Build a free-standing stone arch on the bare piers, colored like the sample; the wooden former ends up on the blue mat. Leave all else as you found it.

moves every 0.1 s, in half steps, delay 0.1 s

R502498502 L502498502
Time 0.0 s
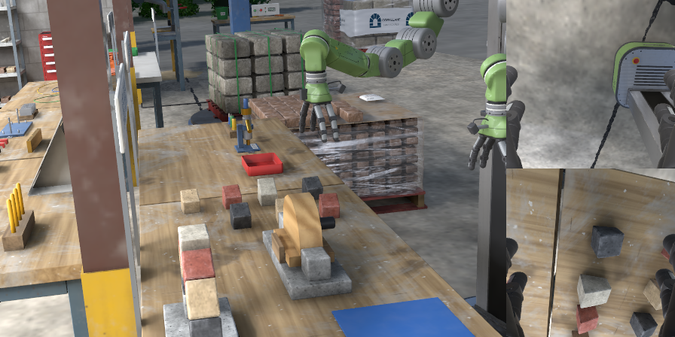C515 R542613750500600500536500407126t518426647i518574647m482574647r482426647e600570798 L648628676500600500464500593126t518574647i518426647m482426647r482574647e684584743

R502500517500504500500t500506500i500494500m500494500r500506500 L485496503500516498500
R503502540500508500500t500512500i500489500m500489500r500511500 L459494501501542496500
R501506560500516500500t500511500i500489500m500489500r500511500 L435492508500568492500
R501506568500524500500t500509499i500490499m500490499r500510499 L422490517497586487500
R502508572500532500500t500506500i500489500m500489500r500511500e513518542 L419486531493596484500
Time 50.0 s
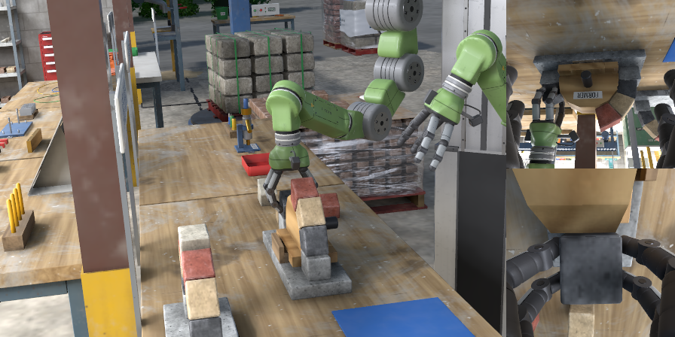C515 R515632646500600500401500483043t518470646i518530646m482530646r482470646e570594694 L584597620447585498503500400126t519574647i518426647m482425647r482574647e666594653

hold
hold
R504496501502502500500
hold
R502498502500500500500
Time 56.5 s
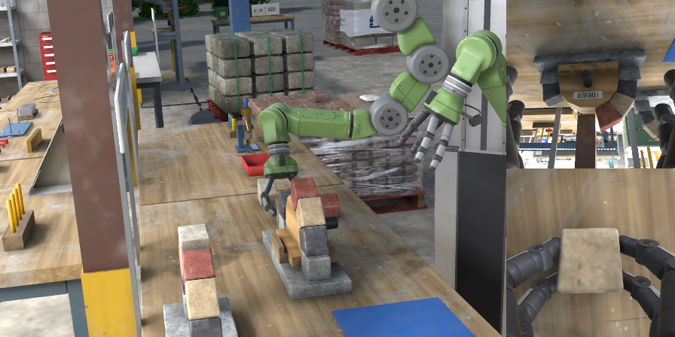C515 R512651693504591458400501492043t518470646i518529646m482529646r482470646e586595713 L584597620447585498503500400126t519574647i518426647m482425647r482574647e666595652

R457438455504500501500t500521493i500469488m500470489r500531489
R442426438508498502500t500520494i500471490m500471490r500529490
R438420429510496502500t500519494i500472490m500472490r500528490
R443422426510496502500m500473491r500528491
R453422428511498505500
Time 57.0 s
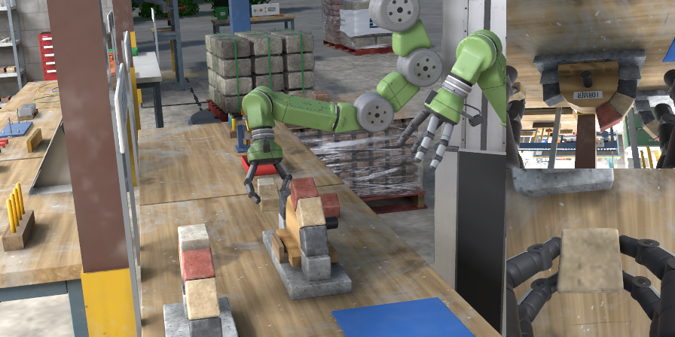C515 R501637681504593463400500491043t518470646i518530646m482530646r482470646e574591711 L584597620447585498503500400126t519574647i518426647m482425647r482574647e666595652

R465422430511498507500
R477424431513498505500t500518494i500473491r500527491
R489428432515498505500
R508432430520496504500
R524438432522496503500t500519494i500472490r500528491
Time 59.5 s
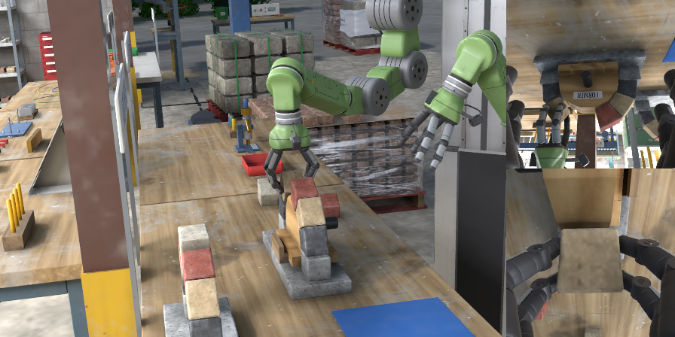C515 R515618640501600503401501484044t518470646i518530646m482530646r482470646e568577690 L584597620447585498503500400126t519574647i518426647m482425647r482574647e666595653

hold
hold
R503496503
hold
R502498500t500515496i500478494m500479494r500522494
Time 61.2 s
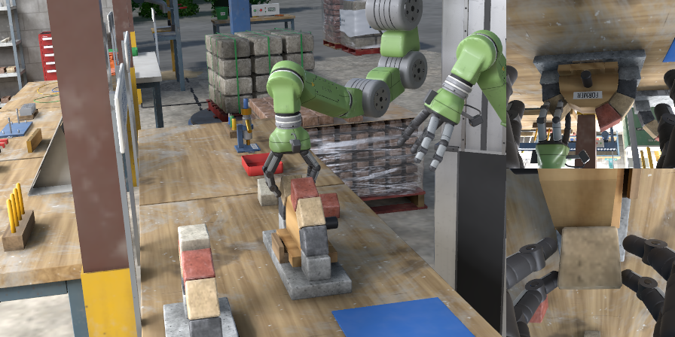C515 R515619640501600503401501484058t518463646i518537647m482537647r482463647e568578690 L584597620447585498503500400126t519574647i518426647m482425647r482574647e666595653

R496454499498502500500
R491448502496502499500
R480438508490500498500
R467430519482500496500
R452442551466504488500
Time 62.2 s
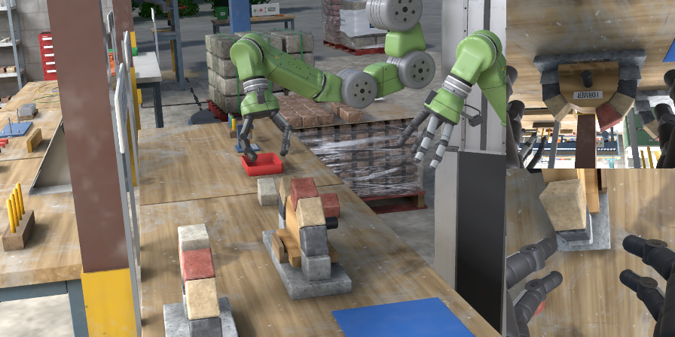C515 R503604661514591461401510489058t518463646i518537647m482537647r482463647e564575705 L584597620447585498503500400126t519574647i518426647m482425647r482574647e666595653

R553558594481508504500
R560560587486506507500
R565560584490504508500
R570560581492504508500
R580562580492504506500
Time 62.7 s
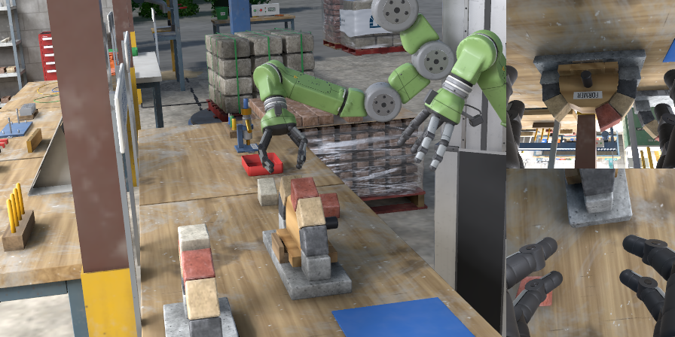C515 R516618686507582443400505494058t518463646i518537647m482537647r482463647e585586713 L584597620447585498503500400126t519574647i518426647m482425647r482574647e666595652

R589564580490502506500e576490472
R595566571493502503500
R592564558496502501500
R574556533
R554546514e522506476
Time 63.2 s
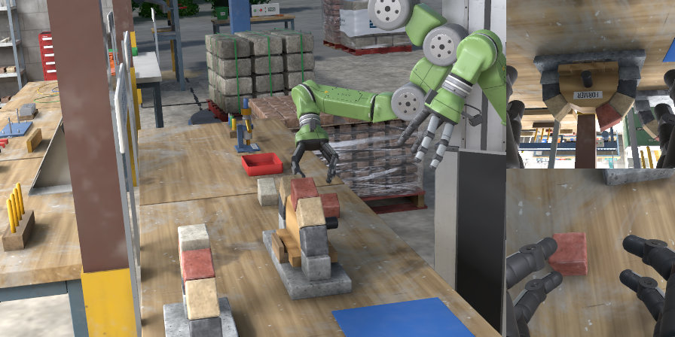C515 R537634705500577436400499498058t518463646i518537647m482537647r482463647e603585705 L584597620447585498503500400126t519574647i518426647m482425647r482574647e666595653

R530528505
hold
hold
hold
hold
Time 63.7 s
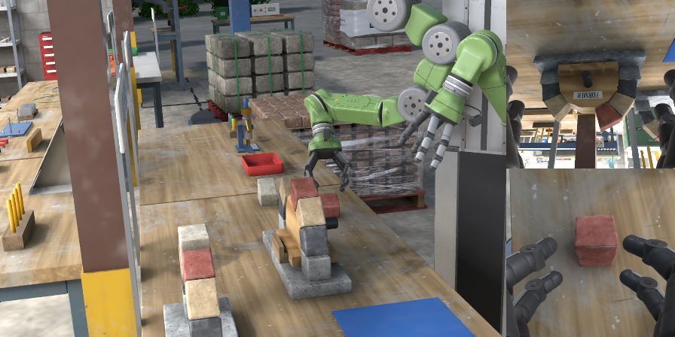C515 R544640707501577437400500498058t518463646i518537647m482537647r482463647e606585702 L584597620447585498503500400126t519574647i518426647m482425647r482574647e666595652

hold
R500502502
hold
hold
hold
R493516486500498500500
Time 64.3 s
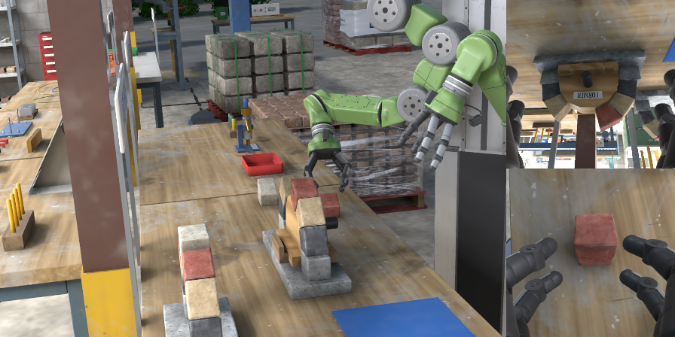C515 R544641707502577437400500497058t518463646i518537647m482537647r482463647e606586702 L584597620447585498503500400126t519574647i518426647m482425647r482574647e666595652

R488534471
R492542463
R499540467
R503530476e516520500
R504520484e510518500 Le503494503
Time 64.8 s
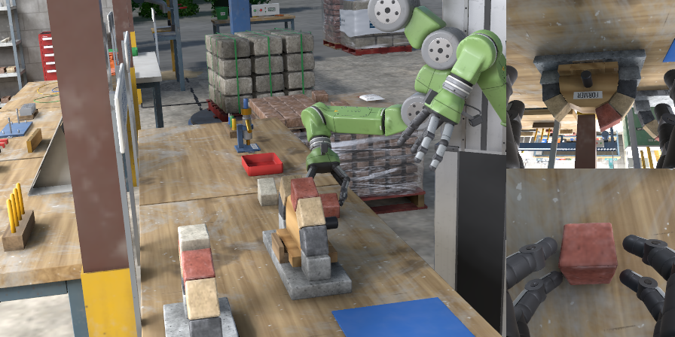C515 R542650700503577437400500496058t518463646i518537647m482537647r482463647e608591703 L584597620447585498503500400126t519574647i518426647m482425647r482574647e666595652

R502508492e506510499
Re502502500
hold
hold
R502500500500498500500t500502500i500497500m500497500r500503500
Rt500505500i500495500m500495500r500505500
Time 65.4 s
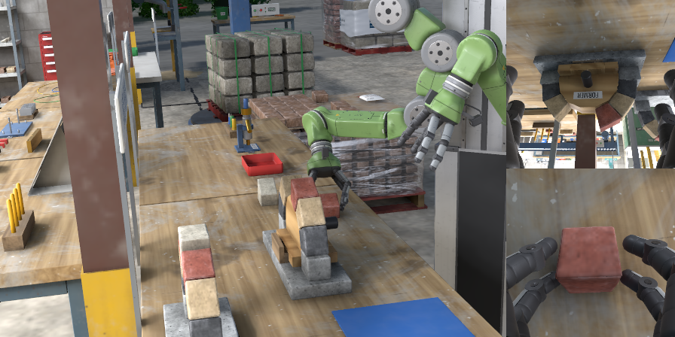C515 R543651698502578437400500496058t518463646i518537647m482537647r482463647e609593703 L584597620447585498503500400126t519574647i518426647m482425647r482574647e666594653

R502500498i500495500m500495500r500505500
Rt500505500i500495500m500495500r500505500
R502500500t500504500i500495500m500495500r500505500
Rt500505499i500491498m500491498r500509498
Rt500519495i500472491m500472491r500528491
Rt500530489i500457481m500457481r500543481
R498494500i500459481m500459481r500541481
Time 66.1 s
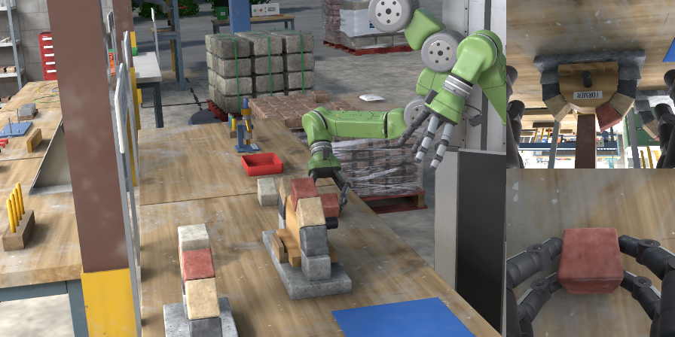C515 R543652698503578437400500496044t518470646i518530646m482530646r482470646e609593703 L584597620447585498503500400126t519574647i518426647m482425647r482574647e666594653

R489476493t500525491i500463485m500463485r500537485
R475454484t500522492i500467487m500467487r500533487
R454432467t500520494i500469489m500469489r500531489
R433416454500498500500t500519494i500471490m500471490r500529490
R423412442t500518494i500472490m500472490r500528490
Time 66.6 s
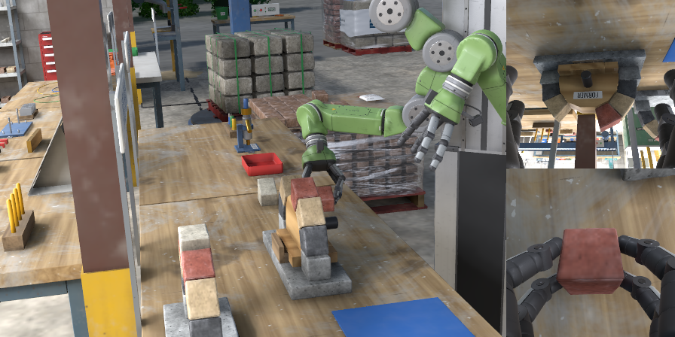C515 R537644694503578437400500496043t518470646i518530646m482530646r482470646e608593706 L584597620447585498503500400126t519574647i518426647m482425647r482574647e666594653

R418414436500498502500t500518495i500473491m500473491r500527491
R419418430502498502500
R422418427505500503500
R427420422507500504500
R432422421507498504500e403490486 Le500498500
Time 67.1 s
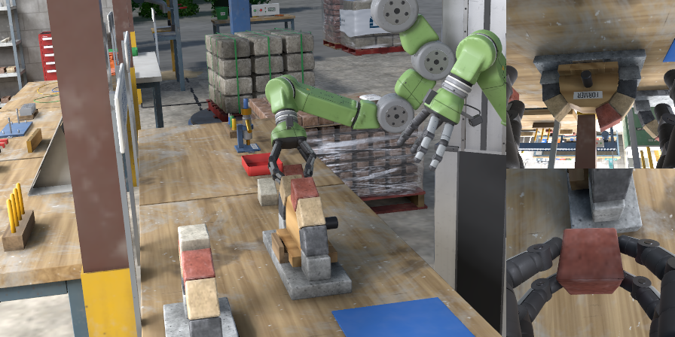C515 R517623677504580440400500494044t518470646i518530646m482530646r482470646e589593713 L584597620447585498503500400126t519574647i518426647m482425647r482574647e666594653

R437426416509498504500
R442430413513498505500
R451434411517498506500
R463440410521498505500
R478448409532498505500
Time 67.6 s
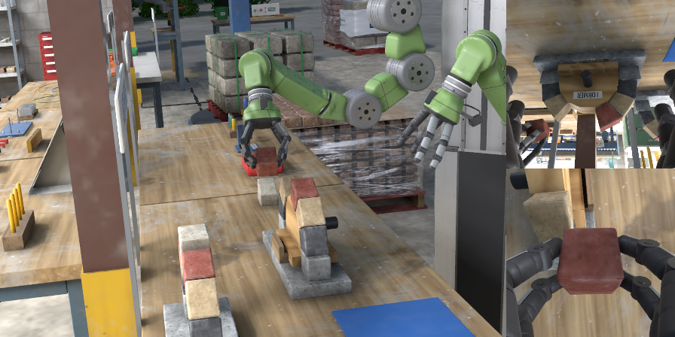C515 R499604652503587451400498491044t518470646i518530646m482530646r482470646e561584702 L584597620447585498503500400126t519574647i518426647m482425647r482574647e667594653

R495458406542498505500
R518472410552496506500
R545490418558496505500
R578516438562494506500e531426425 Le498502500
R597538461560494507500
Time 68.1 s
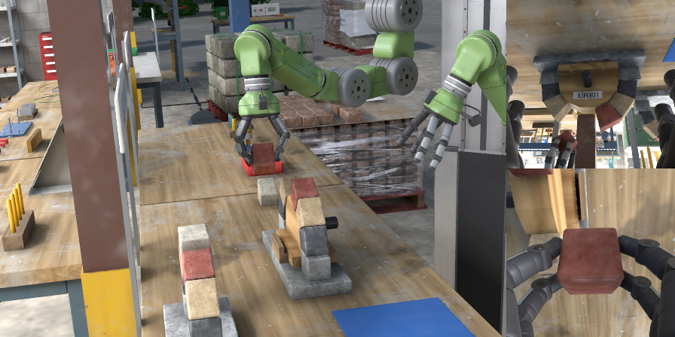C515 R501598632501599488401499487044t518470646i518530646m482530646r482470646e556567684 L584597620447585498503500400126t519574647i518426647m482425647r482574647e667594653

R585546488544496506500
R558542507522500503500
R528524511508500502500
hold
hold
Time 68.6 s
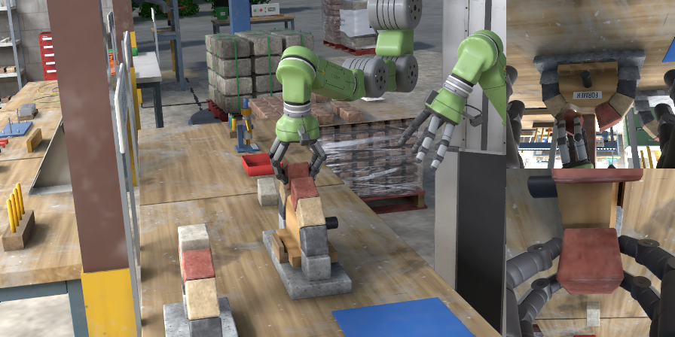C515 R518608629496598521401500485044t518470646i518530646m482530646r482470646e565563677 L585597620447585498503500400126t519574647i518426647m482425647r482574647e667594653

hold
hold
hold
R503494503
R503494503
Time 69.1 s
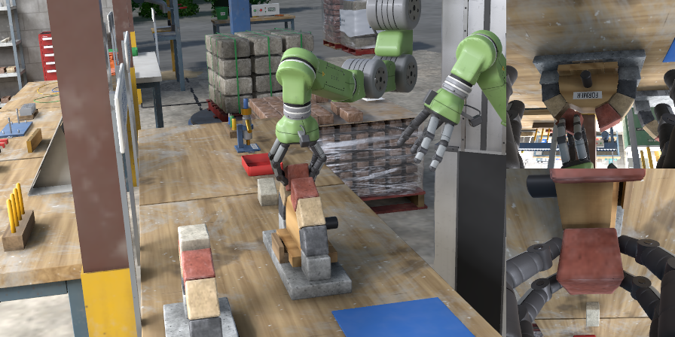C515 R518608629497598521401500484044t518470646i518530646m482530646r482470646e565563677 L584597620447585498503500400126t519574647i518426647m482425647r482574647e667594653

hold
hold
hold
R498506502
R495514503
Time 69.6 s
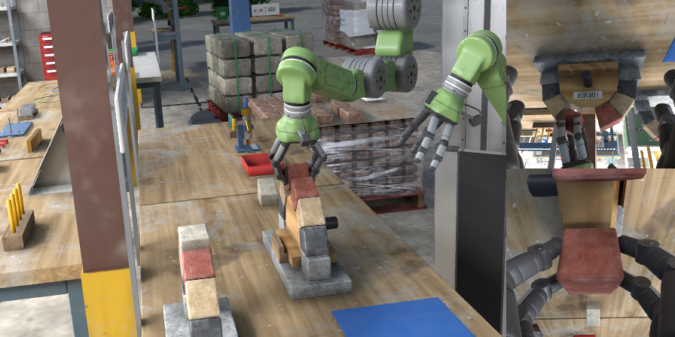C515 R518608629497598521401500484044t518470646i518530646m482530646r482470646e565563677 L584597620447585498503500400126t519574647i518426647m482425647r482574647e667594653

R497514503498500500500
R499508504
R501502504
hold
hold
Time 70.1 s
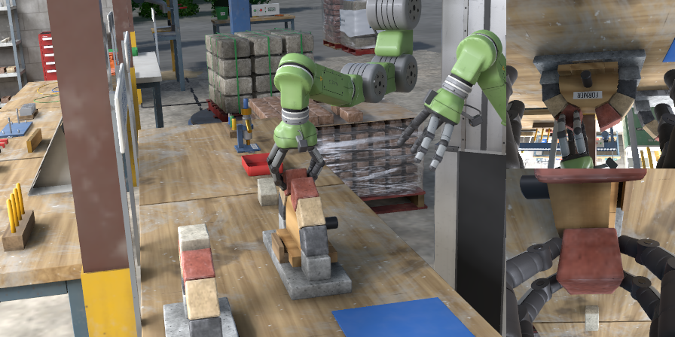C515 R517612629497598521401500484044t518470646i518530646m482530646r482470646e565566677 L584597620447585498503500400126t519574647i518426647m482425647r482574647e667594653

hold
R502496502
R501494504502500500500
hold
hold
hold
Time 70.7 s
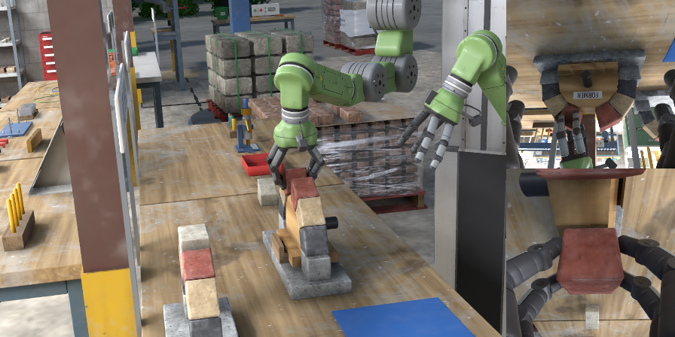C515 R517611630497598521401500485044t518470646i518530646m482530646r482470646e565565677 L584597620447585498503500400126t519574647i518426647m482425647r482574647e667594653

R502500500t500509498i500486497m500486497r500514497
Rt500499500i500499500m500499500r500501500
Ri500501500m500501500r500499500
Rt500499500i500501500m500501500r500499500
Rt500499500i500502500m500502500r500499500
R503496503t500498500i500502500m500502500r500498500
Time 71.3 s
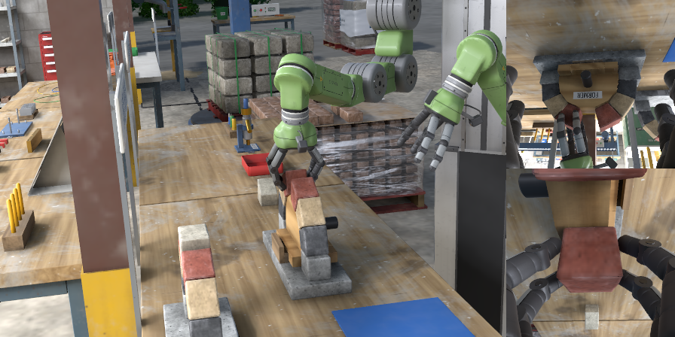C515 R517611630497598521401500484048t518468646i518532647m482532647r482467647e564566677 L584597620447585498503500400126t519574647i518426647m482425647r482574647e667594653

Rt500495500i500505500m500505500r500495500
Rt500496500r500496500
hold
hold
R503492503498500500500
